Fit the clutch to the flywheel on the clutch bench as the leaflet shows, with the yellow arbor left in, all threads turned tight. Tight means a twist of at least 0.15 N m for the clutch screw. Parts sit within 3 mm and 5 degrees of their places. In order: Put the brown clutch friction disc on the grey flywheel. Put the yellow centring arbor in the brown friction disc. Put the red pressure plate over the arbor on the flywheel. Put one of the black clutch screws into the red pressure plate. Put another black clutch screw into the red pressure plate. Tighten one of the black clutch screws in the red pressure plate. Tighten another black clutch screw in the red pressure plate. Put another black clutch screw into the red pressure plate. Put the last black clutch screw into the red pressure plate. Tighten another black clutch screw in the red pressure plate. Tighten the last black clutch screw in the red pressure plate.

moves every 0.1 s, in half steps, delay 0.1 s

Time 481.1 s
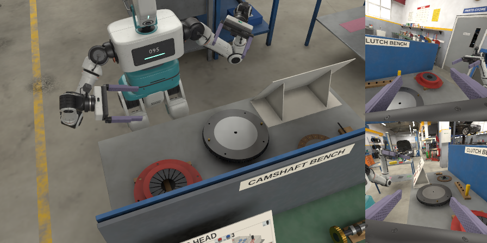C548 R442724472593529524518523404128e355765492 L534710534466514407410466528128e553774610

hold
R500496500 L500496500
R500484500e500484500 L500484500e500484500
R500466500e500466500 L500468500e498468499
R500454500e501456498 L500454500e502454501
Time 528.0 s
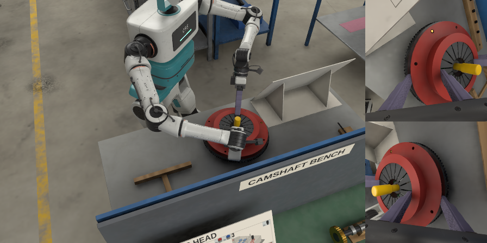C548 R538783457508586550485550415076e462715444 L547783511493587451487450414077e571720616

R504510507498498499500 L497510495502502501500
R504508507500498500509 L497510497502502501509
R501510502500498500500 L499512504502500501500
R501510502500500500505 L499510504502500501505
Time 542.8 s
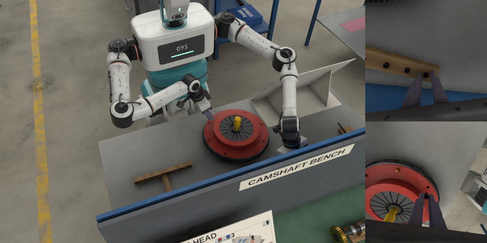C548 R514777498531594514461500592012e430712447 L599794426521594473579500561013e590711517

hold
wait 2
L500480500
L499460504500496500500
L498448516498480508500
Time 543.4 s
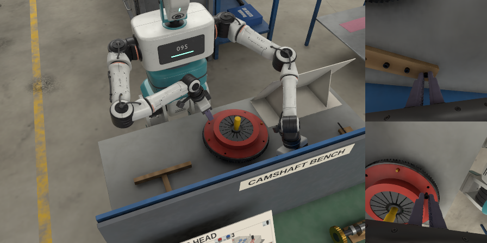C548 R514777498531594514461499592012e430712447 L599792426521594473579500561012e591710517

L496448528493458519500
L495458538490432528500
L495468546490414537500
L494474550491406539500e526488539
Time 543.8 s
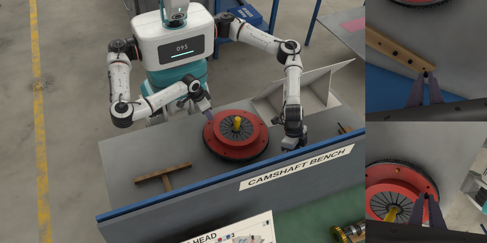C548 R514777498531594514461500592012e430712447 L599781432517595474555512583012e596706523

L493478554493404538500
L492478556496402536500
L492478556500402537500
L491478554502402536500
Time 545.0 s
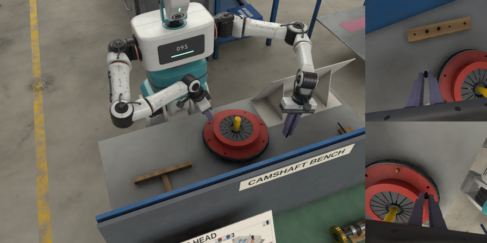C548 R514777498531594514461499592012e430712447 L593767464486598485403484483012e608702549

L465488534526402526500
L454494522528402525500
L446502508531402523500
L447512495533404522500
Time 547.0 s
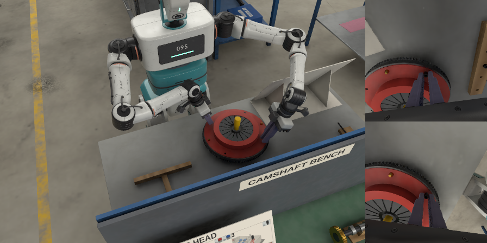C548 R514786498532594513461500592012e430717448 L572785469466594494517500401012e606708546

R500506500500542508500e520526510 L500510500500536492500
R499504498498582514500 L499508502500572485500
R499504498501602519500 L499506502499590483500
R499502498505610518500 L499506502494598484500
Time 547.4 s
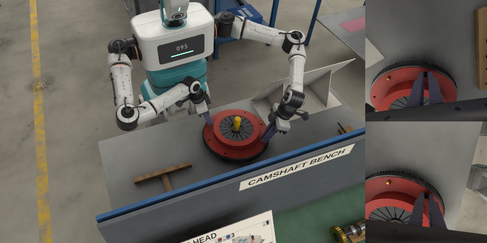C548 R514786498530595502492500600011e435721450 L572785470471596503490500401011e604708540

R497502497508616517500e561536534 L499504502490602485500
R496502499512618516500 L500504500487604486500
R496502499515616513500e536514521 L500504500484604489500e498488493
R496500501516616509500e523494508 L500502500483602493500
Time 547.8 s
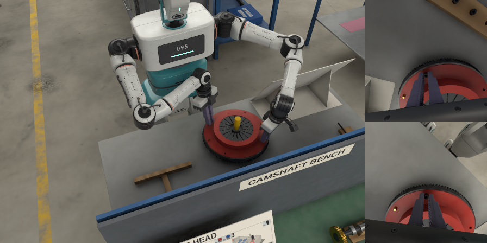C548 R514786497512599489570500571011e449727456 L572786470490599513424500435011e601707532

R495500503519616505500e507486498 L500502500482602497500
R495500503520614502500 L501502498482604499500
R497500503515616500500 L501502498487604502500
R497500503506616500500e494506500 L501500498495604503500
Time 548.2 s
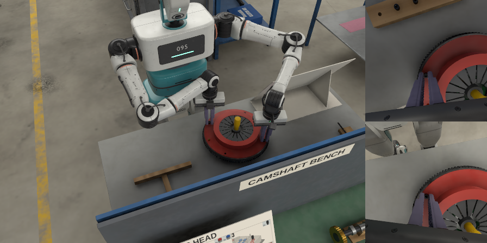C548 R513786497500600498600500491011e450727457 L573786470500600502400500507011e603705536

R498500506500616500500 L501500498498604501500
R498498506500616500500e500500500 L501500498500602500500
R498498506501614498500e499496498 L499500498500602500500
R501498504501614498500e499492496 L499500498499602502500
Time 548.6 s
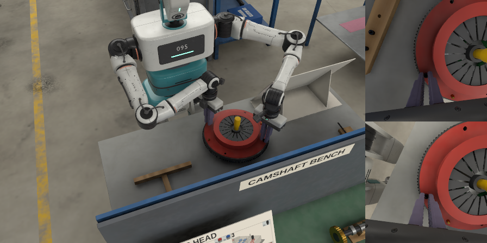C548 R512786497499600500556500417010e450728457 L573786470500600500434500575011e604705537

R501498504500616500500e501496498 L499498498499602502500
R503498505500616500500e501504502 L499498498500602500500
R503498505501616498500e502496501 L499498498500604500500
R503498503501616498500 L497498497499604502500
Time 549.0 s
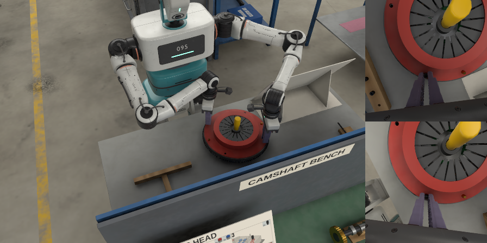C548 R512786498499600500472500404010e450728457 L574786469500600500506500600011e603704537

R503496503500616500500e502500501 L497498497500602500500
R504496501500616500500e504500501 L497498497500602500500
R504496501500616500500e504498501 L497498497500602500500
R504496501500616500500e504494499 L496498499500602500500
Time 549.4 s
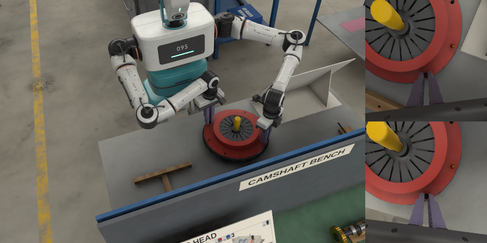C548 R512786499500600501408500461010e450728458 L573786469500600500575500566011e603704536

R504496499500616500500 L496496499500602500500
R502496499500614500500 L496496499500602500500
R502496499500580500500 L496496499500572500500
R500496500500534500500 L498496499500530500500
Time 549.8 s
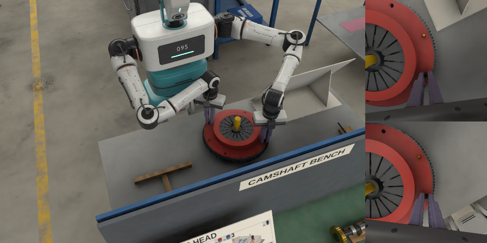C548 R513786499500600501411500546010e451730459 L573786469500600500600500495011e603704536

hold
hold
R498496499500500500511 L498496499499498502511
hold
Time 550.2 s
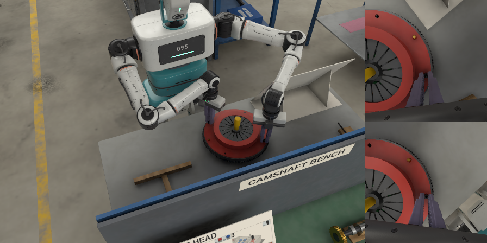C548 R513786499500600501419500559010e450732459 L573786469500600500598500481011e603704536

L498496499500500500500
hold
hold
hold
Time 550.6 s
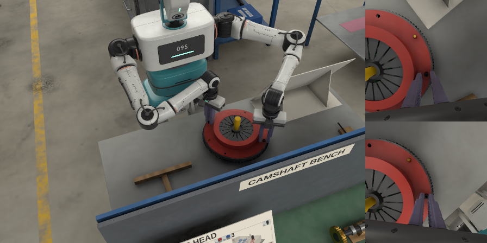C548 R513786499501600501419500559010e450732459 L572785469500600500598500482022e603704536

hold
hold
R500500500499498502500 L500502500500498500500
R500502500499466502500 L500502500500464500500e500496500
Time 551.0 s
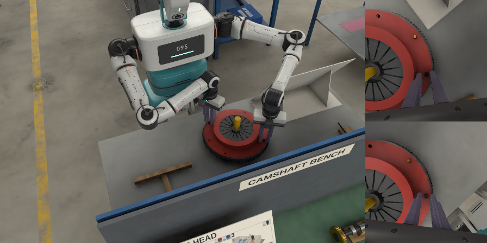C548 R513786499500600501419500559021e450731459 L572786469500600500598500482022e603704536

R500504500500420500500 L500504500500418500500
R498504499501394498500 L500504500500392500500
R498504499501388498500 L501506502500386500500
R501504498500388500500 L501506502500386500500e501500502
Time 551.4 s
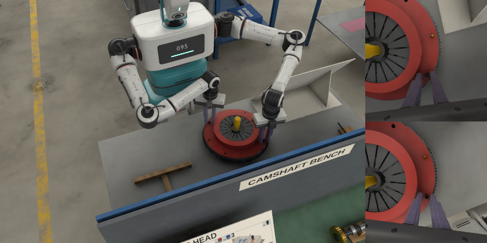C548 R513786499500600500401500512021e451727458 L572786469500600500594500533022e603704536

R501504498500388500500 L499506502500384500500
R498504499500388500500 L500504500500384500500
R498504499501388498500 L499504502500386500500
R498504499501388498500 L499504502500386500500
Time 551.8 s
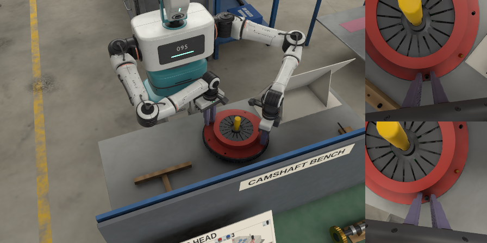C548 R513787498500600500425500433021e451722456 L573788469500600500535500594022e603705536

R500500500500388500500 L500502500500384500500e500500500
R501500498500388500500 L500500500500384500500
R500500500500388500500 L500500500500384500500
R500500500500390500500 L500500500500384500500
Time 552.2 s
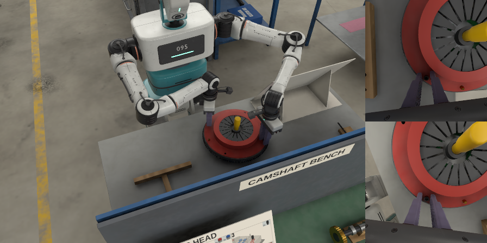C548 R513788498500600500502500400021e452717454 L573788469500600500450500587022e603705536

R502498501500388500500 L502500501500386500500
R500500500500388500500 L500500500500386500500e500500500
R500500500500388500500 L500500500500384500500
R500500500500388500500 L500500500500384500500
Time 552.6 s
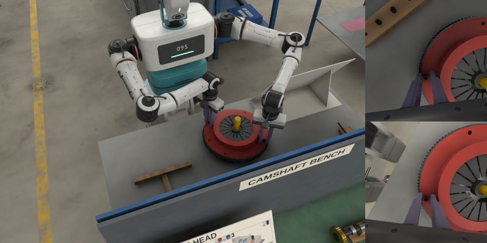C548 R513788498500600500576500435021e453712454 L573788469500600500402499517022e603706537

R500500500502388501500 L500500500500386500500
R500500500502388501500 L500500500501386498500
R500500500500388500500 L500500500501384498500e500500500
R500500500500388500500 L500500500500384500500
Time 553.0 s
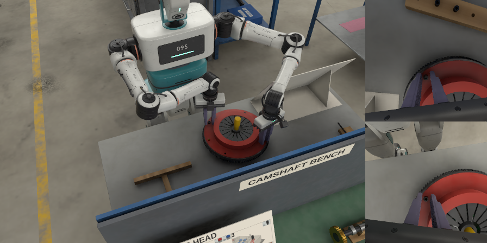C548 R513788498500600501599500515021e454708454 L573788469500600500424500435022e603708537

R498500499500390500478 L500500500500386500478
R500500500501422498500 L500502500500420500500
R500500500500468500500 L500500500500468500500
R500500500500494500500 L500500500500494500500
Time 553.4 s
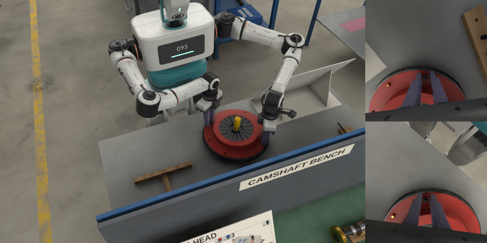C548 R513788498500600501562499578021e454706453 L573788469500600500491500400022e603708537

hold
L501500498500500500500
R502500501500502500500 L500500500500502500500
R502500501500534500500 L501500498500534500500
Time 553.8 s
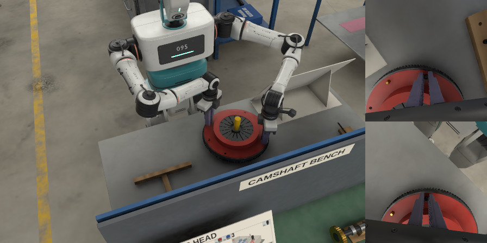C548 R513788498500600500560500580012e454706453 L573788469500600500494500400012e603708537

R502500501500580500500 L501500498500582500500
R502498501500606500500 L501500498500608500500e501490498
R500498500500612500500 L501500498500616500500
R500498500500612500500 L499500498500616500500
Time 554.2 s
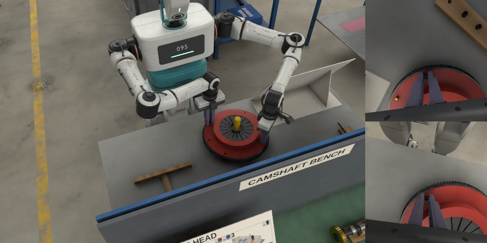C548 R513788498500600500595500531012e454707453 L573788470500600500437500422012e603707537

R500498500500612500500 L499500498500616500500
R500498500500612500500 L499500498500616500500
R500498500500612500500 L499500498500616500500e499492496
R500498500500612500500 L499500498499618502500
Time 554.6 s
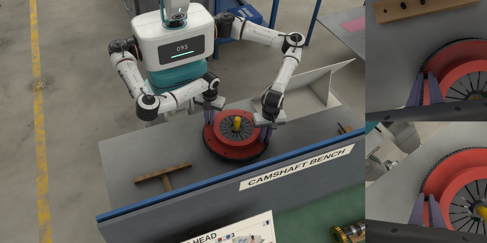C548 R513788498500600500586500449012e453711454 L573788470500600500400500498012e603707537

R500498500500612500500 L499500498500618500500
R498498501500612500500 L499500498500616500500
R498498501500612500500 L497500497499616502500
R498498501502612501500e495526505 L497500497499616502500e499492498
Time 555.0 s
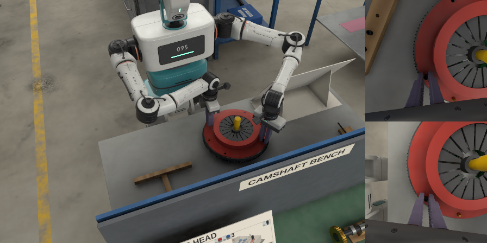C548 R513788498500600500518500402012e452715454 L573788470500600500435500576012e603706537

R498498501502612501500 L496500499500616500500
R498498501502612501500 L496500499500616500500
R498498501501612502500 L496500499499618502500
R499498504501610502500 L496500499499618502500
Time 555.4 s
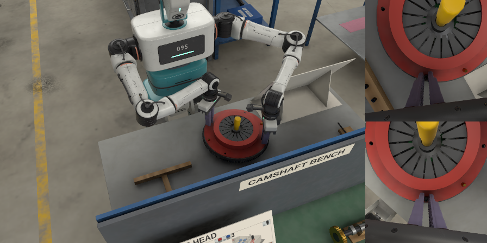C548 R513788498500600500438500422012e451720455 L573788469500600500517500599012e603705536

R499498504500610500500 L496500499500616500500
R499498504500612500500 L496500499500616500500e498492493
R499498504502612501510 L498500499500616500510
R499498504502612501500 L498500499500616500500
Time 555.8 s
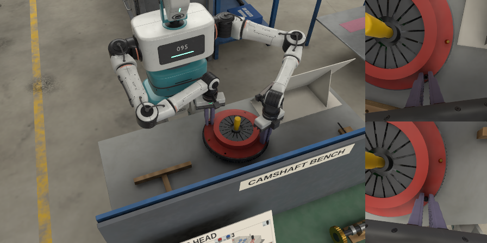C548 R513788498500600500400500496012e450725456 L573788469500600500587500549012e603704536

R499498504502610501500 L498500499500614500500
R499498502500578500500 L500500500500580500500
R500500500499532502500 L500500500500534500500
hold
